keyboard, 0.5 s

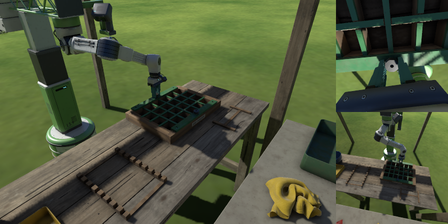R -94 666 1289, 0 100 0, -60 0 -80, 31. Base. Camera 748, -1 53 85, 100 2 0

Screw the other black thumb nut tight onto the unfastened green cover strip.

> e57 x31
